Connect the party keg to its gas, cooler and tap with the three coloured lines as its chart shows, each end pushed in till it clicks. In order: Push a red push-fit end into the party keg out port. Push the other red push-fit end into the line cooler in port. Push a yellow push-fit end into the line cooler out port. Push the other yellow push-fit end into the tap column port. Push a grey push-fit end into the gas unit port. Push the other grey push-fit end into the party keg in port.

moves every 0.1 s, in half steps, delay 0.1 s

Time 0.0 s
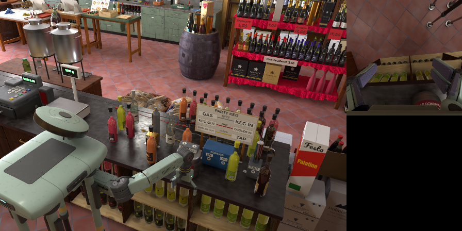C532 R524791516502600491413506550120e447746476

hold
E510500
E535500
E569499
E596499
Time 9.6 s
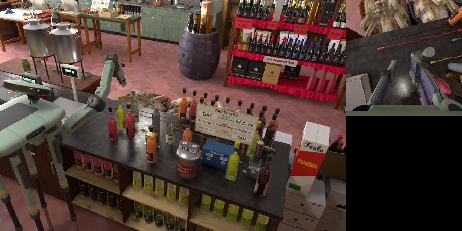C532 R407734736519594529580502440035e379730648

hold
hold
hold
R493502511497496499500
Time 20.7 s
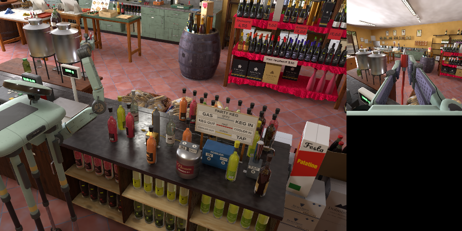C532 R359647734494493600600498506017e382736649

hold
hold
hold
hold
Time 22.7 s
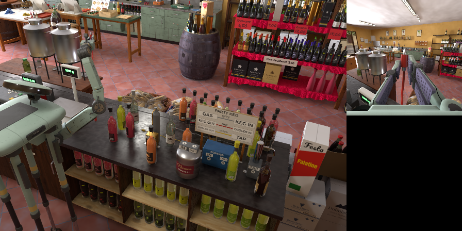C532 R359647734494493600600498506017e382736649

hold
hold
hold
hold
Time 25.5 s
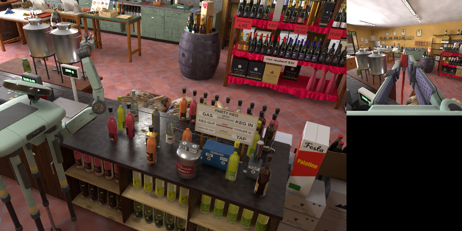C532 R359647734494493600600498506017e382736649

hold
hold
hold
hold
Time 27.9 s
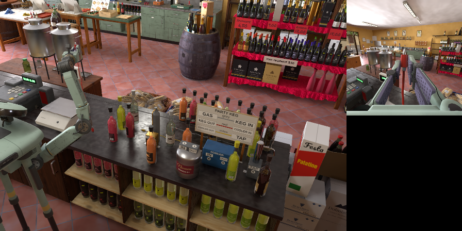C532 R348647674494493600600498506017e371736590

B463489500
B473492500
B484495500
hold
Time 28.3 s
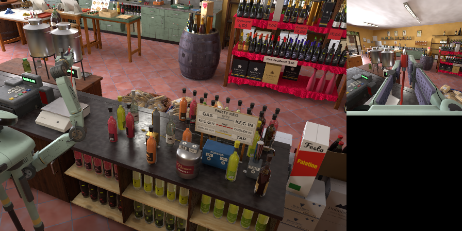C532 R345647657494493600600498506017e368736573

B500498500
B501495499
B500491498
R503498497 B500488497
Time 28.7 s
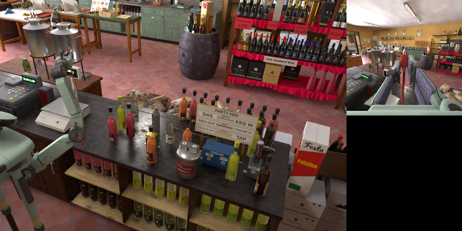C532 R345647656494493600600498506017e369736571

B500485496
B500482496
B500479495
B501476495
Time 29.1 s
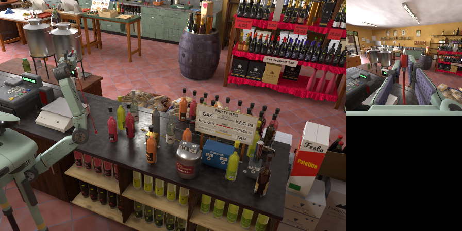C532 R353647653495493600600498505017e375736568

B501474494
B501471493
B501469492
B501466492
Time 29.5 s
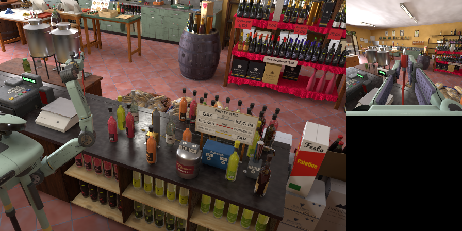C532 R366647647497493600600498503017e387736561

B501464492
B501462491
B501461491
B501459490
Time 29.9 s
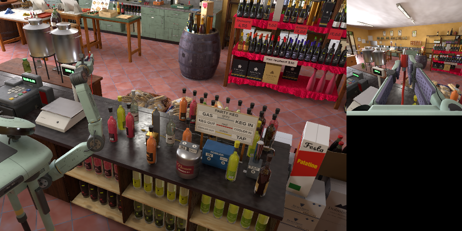C532 R383647638499493600600498500017e402736552

B501457490
B501456489
B502454489
B502453489
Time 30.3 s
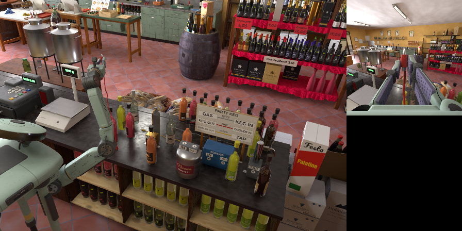C532 R403647627502493600600498497017e419736540

B502454490
B501454489
B501453489
B501452489
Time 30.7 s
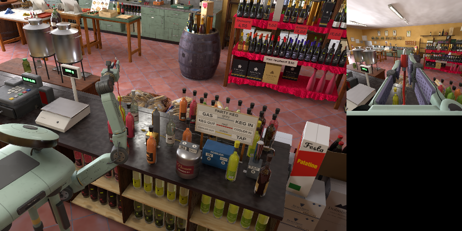C532 R425647614505493600600498494017e439736527

B501453489
B501453489
B501455489
B502455489
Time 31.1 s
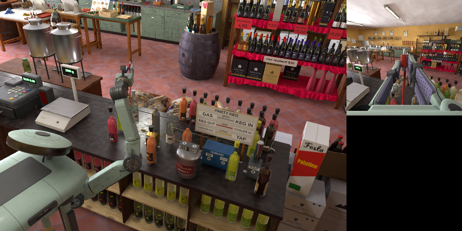C532 R447647600509493599600498491017e458736513

B502456490
B501458490
B501460491
B501462491
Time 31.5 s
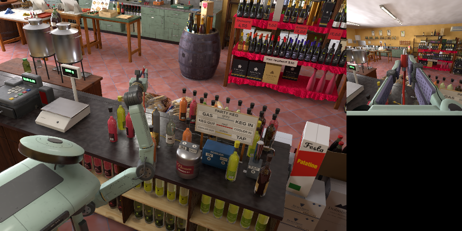C532 R468647587512493599599498488017e475736499

B501464491
B501466492
B501468493
B501470493
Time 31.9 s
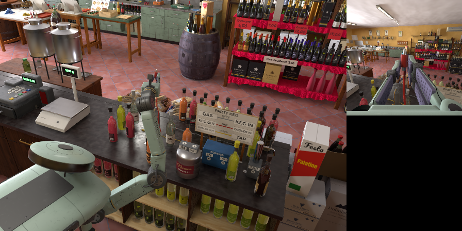C532 R484647575514493599599498486017e489736488

R500500500 B501473493
B501476494
B501478495
B501481496
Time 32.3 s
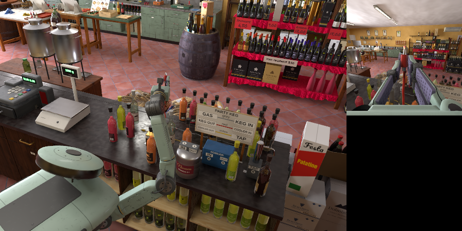C532 R496647566516493598599498484017e500736478

B500484496
B500487497
B500490498
B501494499
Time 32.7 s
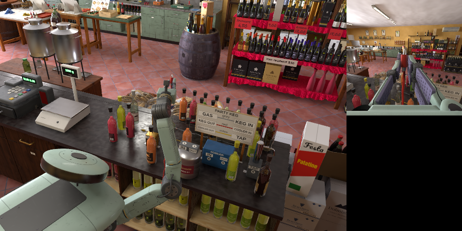C532 R503647561517493598598498483017e506736473

hold
B501498499
B502495500
B505491500
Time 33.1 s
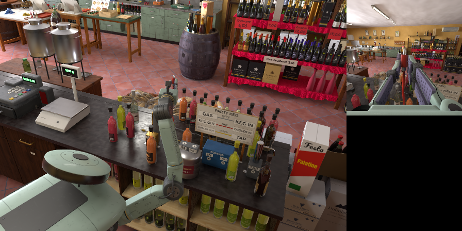C532 R505647560518493598598498482017e508736472

B508487500
B510482500
B512478500
B515474500
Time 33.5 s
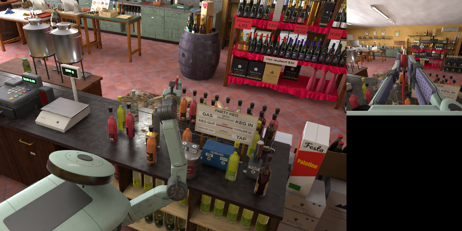C532 R510647559518493598598498482017e513736471

B517471500
B519468500
B520465500
B522463500
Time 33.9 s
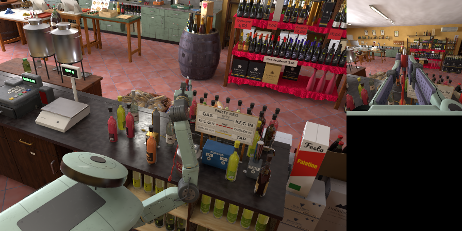C532 R524647556518493598598498482017e527736468

B523460500
B524459500
B525456500
B526456500
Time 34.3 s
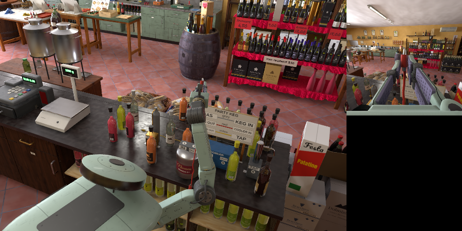C532 R542647553518493598598498482017e546736465

B526455500
B526455500
B527454500
B526455500
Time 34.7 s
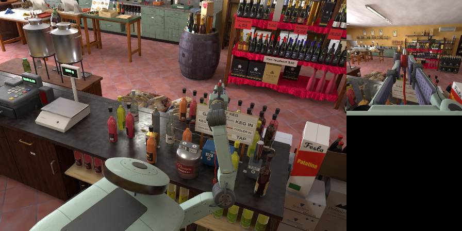C532 R564647549518493598598498482017e567736461

B526455500
B525457500
B524459500
B522462500
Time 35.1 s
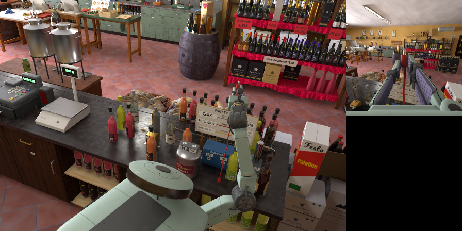C532 R586647545518493598598498482017e589736457

B521464500
B520466500
B518469500
B516473500
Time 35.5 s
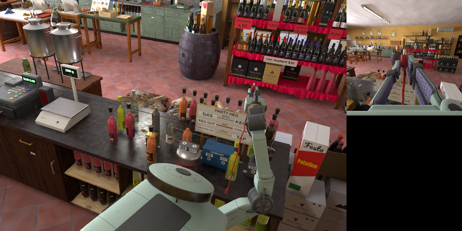C532 R603647542518493598598498482017e606736454

B513477500
B511481500
B509484500
B507488500
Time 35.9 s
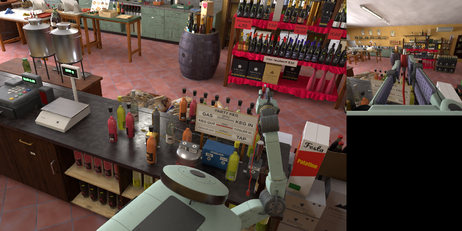C532 R615647540518493598598498482017e618736452

B504492500
hold
hold
hold
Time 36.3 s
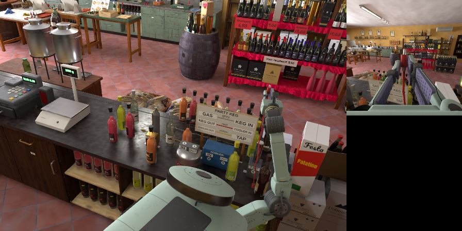C532 R619647539518493598598498482017e622736451

hold
hold
hold
hold
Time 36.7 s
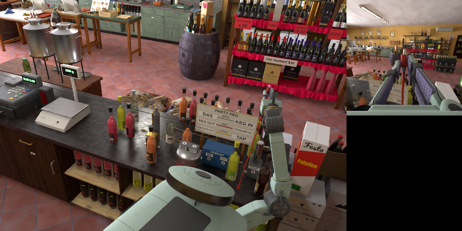C532 R619647539518493598598498482017e622736451

hold
hold
hold
hold
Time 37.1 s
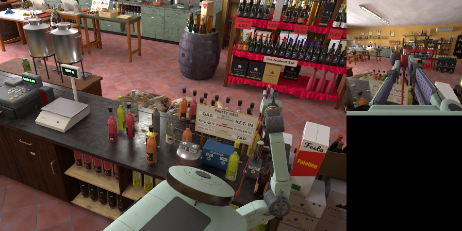C532 R619647539518493598598498482017e622736451

hold
hold
hold
hold
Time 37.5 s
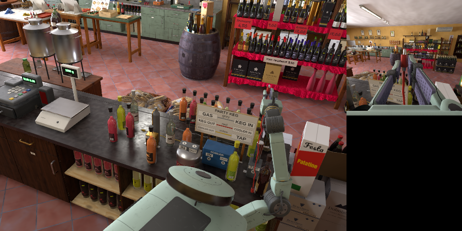C532 R619647539518493598598498482017e622736451

hold
hold
hold
hold
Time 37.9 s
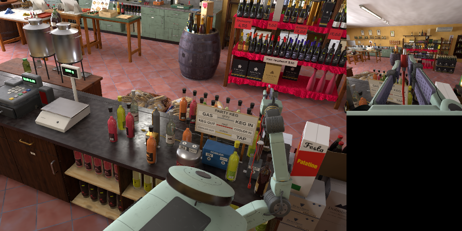C532 R619647539518493598598498482017e622736451

hold
hold
hold
hold
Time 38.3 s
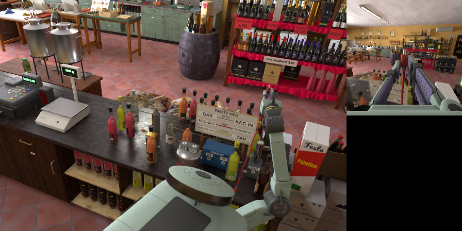C532 R619647539518493598598498482017e622736451

hold
hold
hold
hold
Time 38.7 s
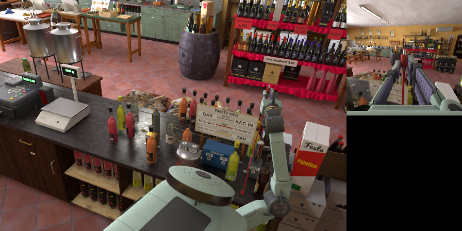C532 R619647539518493598598498482017e622736451

hold
hold
hold
hold
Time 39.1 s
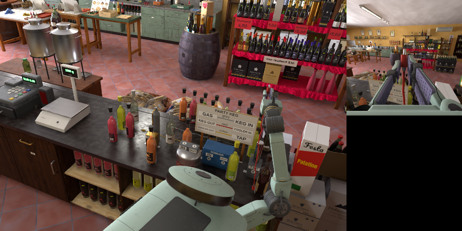C532 R619647539518493598598498482017e622736451

hold
hold
hold
hold
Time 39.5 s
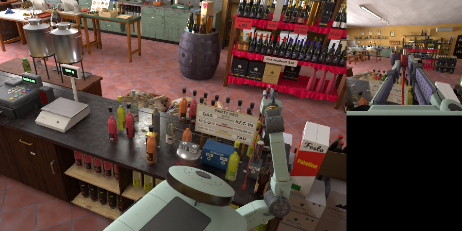C532 R619647539518493598598498482017e622736451

hold
hold
hold
hold
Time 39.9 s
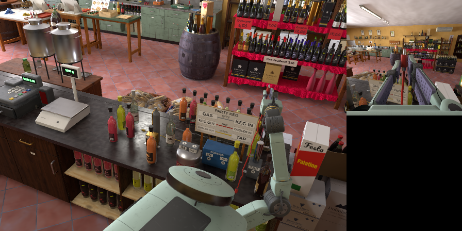C532 R619647539518493598598498482017e622736451

hold
hold
hold
hold
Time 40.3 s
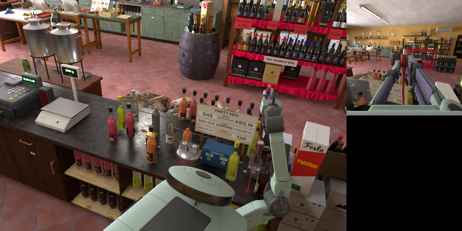C532 R619647539518493598598498482017e622736451

hold
hold
hold
hold
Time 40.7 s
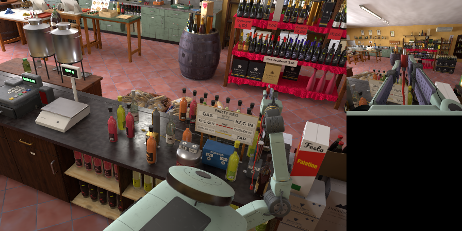C532 R619647539518493598598498482017e622736451

hold
hold
hold
hold
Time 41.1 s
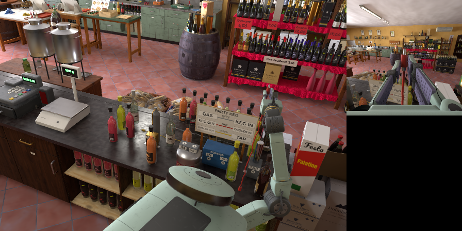C532 R619647539518493598598498482017e622736451

hold
hold
hold
hold
